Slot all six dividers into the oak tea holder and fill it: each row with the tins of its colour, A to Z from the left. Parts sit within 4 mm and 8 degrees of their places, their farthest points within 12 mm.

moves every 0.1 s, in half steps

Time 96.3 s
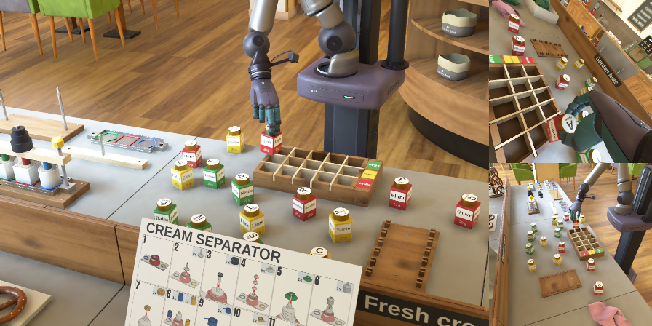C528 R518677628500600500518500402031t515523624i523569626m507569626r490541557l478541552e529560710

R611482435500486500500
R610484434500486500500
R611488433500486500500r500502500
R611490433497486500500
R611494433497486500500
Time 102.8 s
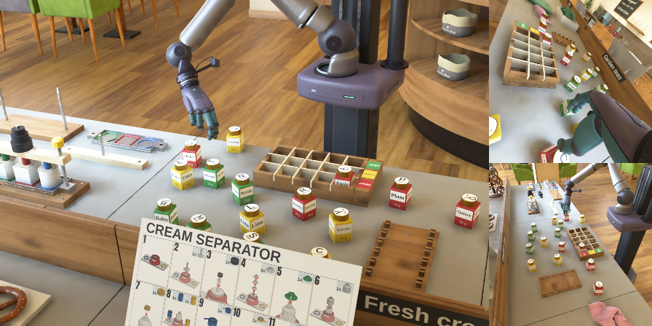C528 R466687648502600500548499412058t515510625i524583626m507583625r490540566l479539559e502585719

R427538537
R452538524
R478528511
hold
hold
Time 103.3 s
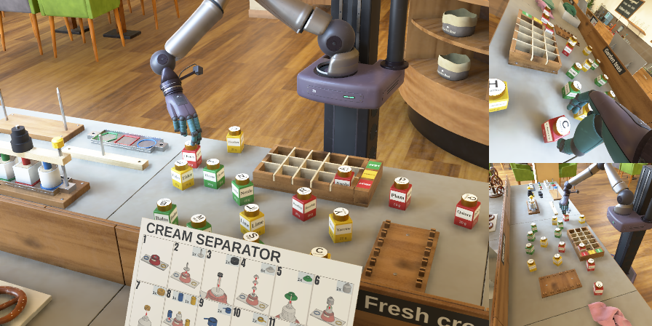C528 R454694653501600499549499413058t515510625i524583626m507583625r490540566l479539559e496594720

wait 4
R504496499
hold
hold
R504498499
hold
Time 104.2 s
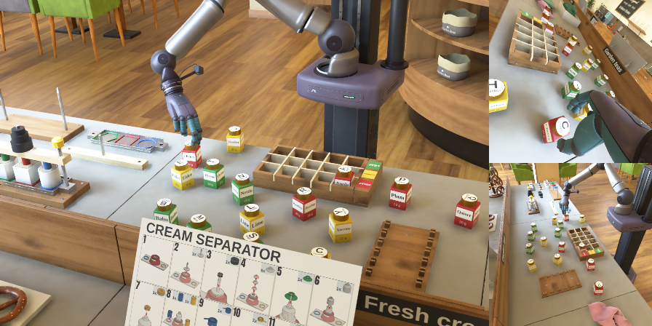C528 R455693653501600500549499413058t515510625i524583626m507583625r490540566l479539559e496594720

hold
R503514503501500502500t500504500i500495500m500495501
R502526506
R504534505t500504500i500495500m500495500
R503528503t500504500i500495500m500494500
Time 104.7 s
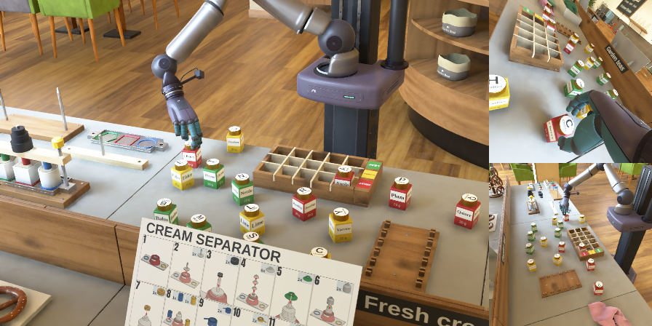C528 R455698653500600500549500413049t515514625i524578626m507578626r490540566l479539559e495595719

Rt500504500i500494500m500494500
R501506502t500504500i500494500m500494500
R501500502t500505500i500494500m500494500
Rt500505500i500494500m500494500
R503500500t500505500i500494500m500494500
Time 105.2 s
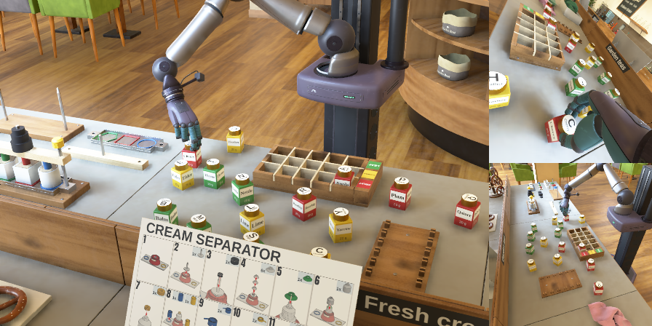C528 R455699653500600500549500413034t515520625i524569626m507569626r490540566l479539559e495597719

Rt500501500i500498500m500494500
Rt500506499i500498499m500497499
R501498502t501512497i499496498m499496497r500500497l500501498
R501492502t501517496i499493498m499494497l501500497
R503482500t501511498i499495499m500495498r500500497l501501497
R509464498r500500497l501501498
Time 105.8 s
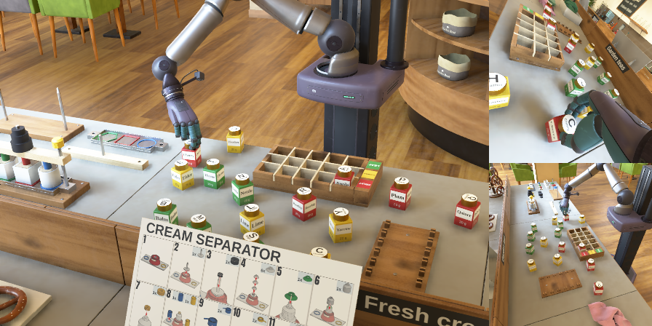C528 R455698653500600500549500413031t515522624i524567625m506568625r490540563l479540557e495596719

R516450494r500500497l500500498
R542440482500502500500t500510498r500500497l500500498
R569440467500504500500
R595444454500504500500t500511498i499494499r500501497l500501498
R607452449500504500500t501513497i499493498m500494498l500501498
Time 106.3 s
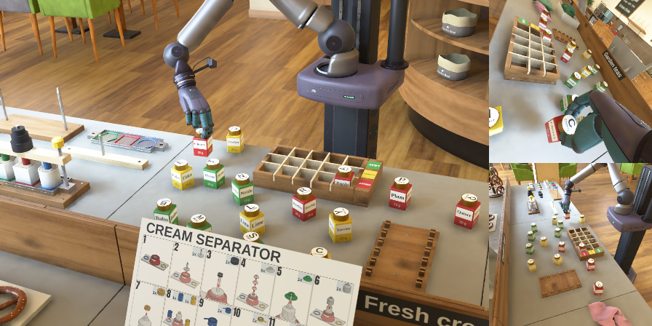C528 R467686647500600500548500412031t515521624i524567626m507568625r490541559l479541553e502585719

R613460447500504500500t501515497m500493498r500501498l500501498
R614464446500506500500t501512497i499494498m500494498r500501498l500501498
R614468446t501510498i500495499m499495498
R614470446497504500500r499501499
R616472444497504500500r499501499
